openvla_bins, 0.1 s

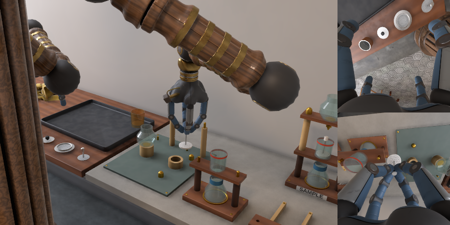R 62 54 1305, -2 91 42, -8 -42 90, 8, tips 0 -12 178, 14 0 178, 0 15 178, -14 0 178. L -532 -60 1571, -2 91 41, 94 16 -31, 195, tips 0 110 179, 110 0 179, 0 -110 179, -110 0 179. Base. Camera 1592, 2 -91 -41

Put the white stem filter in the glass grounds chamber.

142 125 115 128 125 126 0 128 128 128 128 128 128 128 128 128 128 128 128 128 128 128 128 128 128 255 128 128 128 128 128 128 128 128 128 128 128 128 128 128 128
